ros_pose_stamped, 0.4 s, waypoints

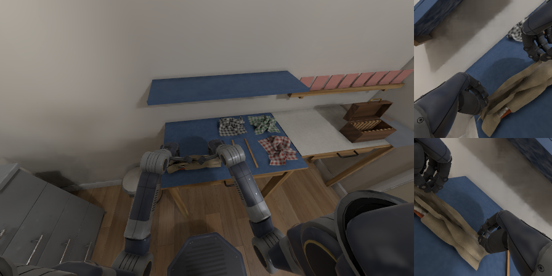R 500 -96 858, 15 5 -99, 98 14 16, 0, tips 15 43 122, 21 56 125, 4 55 124, -12 51 122, -27 53 109. L 505 80 868, 15 -5 -99, -98 14 -15, 0, tips 16 -43 123, 21 -56 125, 4 -54 124, -12 -51 121, -28 -53 109. Base. Head -9 49. Camera 110 -12 1443, 65 -10 -75, -15 -99 0
right_pose: {position: {x: 0.5001, y: -0.0957, z: 0.8582}, orientation: {x: 0.651, y: 0.755, z: 0.068, w: 0.040}}
right_gripper: {position: 0.0000}
right_thumb: {thumb_x: 0.0147, thumb_y: 0.0433, thumb_z: 0.1222}
right_index: {index_x: 0.0209, index_y: 0.0556, index_z: 0.1249}
right_middle: {middle_x: 0.0041, middle_y: 0.0554, middle_z: 0.1244}
right_ring: {ring_x: -0.0123, ring_y: 0.0513, ring_z: 0.1217}
right_little: {little_x: -0.0273, little_y: 0.0532, little_z: 0.1088}
left_pose: {position: {x: 0.5046, y: 0.0798, z: 0.8684}, orientation: {x: -0.654, y: 0.752, z: -0.067, w: 0.040}}
left_gripper: {position: 0.0000}
left_thumb: {thumb_x: 0.0157, thumb_y: -0.0432, thumb_z: 0.1226}
left_index: {index_x: 0.0214, index_y: -0.0562, index_z: 0.1255}
left_middle: {middle_x: 0.0041, middle_y: -0.0544, middle_z: 0.1239}
left_ring: {ring_x: -0.0123, ring_y: -0.0508, ring_z: 0.1215}
left_little: {little_x: -0.0276, little_y: -0.0531, little_z: 0.1091}
base: {forward: 0.0000, left: 0.0000, turn_left: 0.000}
head: {pan: -0.149, tilt: 0.850}

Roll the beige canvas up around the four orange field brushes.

right_pose: {position: {x: 0.4804, y: -0.0959, z: 0.8528}, orientation: {x: 0.649, y: 0.753, z: 0.089, w: 0.063}}
right_thumb: {thumb_x: 0.0160, thumb_y: 0.0512, thumb_z: 0.1193}
right_index: {index_x: 0.0203, index_y: 0.0485, index_z: 0.1222}
right_middle: {middle_x: 0.0043, middle_y: 0.0534, middle_z: 0.1235}
right_ring: {ring_x: -0.0124, ring_y: 0.0512, ring_z: 0.1217}
right_little: {little_x: -0.0272, little_y: 0.0532, little_z: 0.1088}
left_pose: {position: {x: 0.4782, y: 0.0803, z: 0.8609}, orientation: {x: -0.652, y: 0.751, z: -0.088, w: 0.063}}
left_thumb: {thumb_x: 0.0167, thumb_y: -0.0508, thumb_z: 0.1194}
left_index: {index_x: 0.0209, index_y: -0.0489, index_z: 0.1231}
left_middle: {middle_x: 0.0042, middle_y: -0.0529, middle_z: 0.1232}
left_ring: {ring_x: -0.0124, ring_y: -0.0512, ring_z: 0.1215}
left_little: {little_x: -0.0275, little_y: -0.0530, little_z: 0.1091}
base: {forward: 0.0001, left: 0.0001, turn_left: 0.000}
head: {pan: -0.151, tilt: 0.850}
